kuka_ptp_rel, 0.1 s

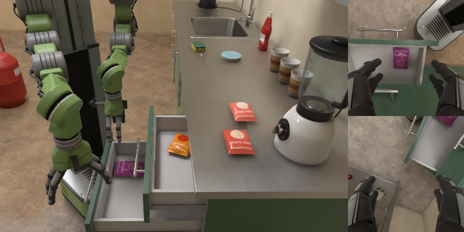R joints 21 47 28 30 132 132 39, 642 -414 935, 0 0 -100, 31 95 0, 126, tips 18 -74 147, 18 74 147, -18 74 147, -18 -74 147. L joints -45 -10 78 30 42 -122 42, 402 -119 834, 0 0 -100, -71 71 0, 107, tips 18 62 147, 18 -61 147, -18 -62 147, -18 62 147. Torso joints 684. Camera 1154 -616 1515, -55 61 -57, 73 68 3

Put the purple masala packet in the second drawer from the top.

END
